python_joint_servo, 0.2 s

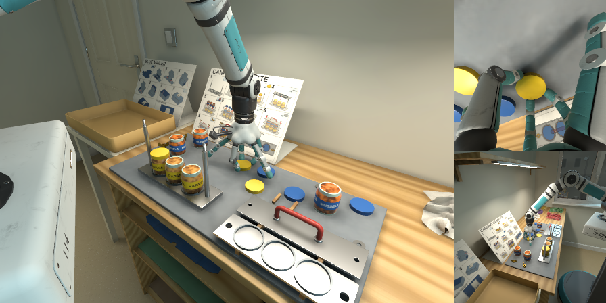R joints -29 56 84 0 40 3, 592 297 848, 1 0 -100, 90 44 1, 52, tips 0 -33 147, 112 -37 129, 21 29 148, -20 27 148, -112 -36 129. Torso joints 753. Base. Camera 227 -247 1252, 43 76 -48, 87 -49 -1
arm.servo_j([-0.508, 0.979, 1.461, -0.002, 0.690, 0.054])
arm.gripper.move(0.052)
arm.move_thumb(0.000, -0.033, 0.147)
arm.move_index(0.112, -0.037, 0.129)
arm.move_middle(0.021, 0.029, 0.148)
arm.move_ring(-0.020, 0.027, 0.148)
arm.move_little(-0.112, -0.036, 0.129)
torso.move(0.753)
base.move(0.000, 0.000, 0.000)

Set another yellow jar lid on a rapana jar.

arm.servo_j([-0.509, 0.984, 1.459, -0.005, 0.696, 0.057])
arm.gripper.move(0.037)
arm.move_thumb(0.000, -0.030, 0.145)
arm.move_index(0.111, -0.036, 0.131)
arm.move_middle(0.019, 0.026, 0.146)
arm.move_ring(-0.017, 0.023, 0.146)
arm.move_little(-0.111, -0.036, 0.131)
